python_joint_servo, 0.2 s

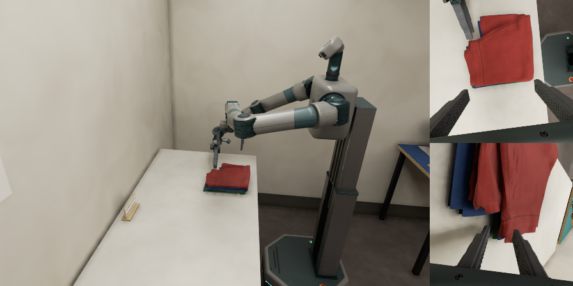R joints 56 31 -91 41 -37 60 -22, 668 -208 866, -1 77 -64, 0 64 77, 45. L joints 82 17 -92 100 -98 81 -7, 565 -21 1105, 1 -10 -100, -100 0 -1, 128. Torso joints 930. Base. Camera 513 1566 1869, 8 -90 -42, -99 -10 3
right.servo_j([0.974, 0.538, -1.589, 0.713, -0.639, 1.054, -0.376])
right.gripper.move(0.045)
left.servo_j([1.434, 0.301, -1.607, 1.745, -1.711, 1.418, -0.121])
left.gripper.move(0.128)
torso.move(0.930)
base.move(0.000, 0.000, 0.000)

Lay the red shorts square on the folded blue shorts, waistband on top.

right.servo_j([0.968, 0.505, -1.586, 0.672, -0.639, 1.058, -0.384])
left.servo_j([1.434, 0.301, -1.607, 1.744, -1.710, 1.418, -0.123])
